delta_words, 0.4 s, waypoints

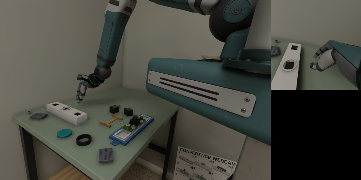R -287 266 700, -37 93 -8, -52 -13 85, 13, tips 15 27 124, 16 66 126, 7 44 74. Base. Camera 1133, 2 26 96, 100 -8 0

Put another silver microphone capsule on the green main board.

R left 111 up 12 near 44 tipaway 8 ccw 22 tipright 12 close 1t500500500i500500500m500500500 B500500500
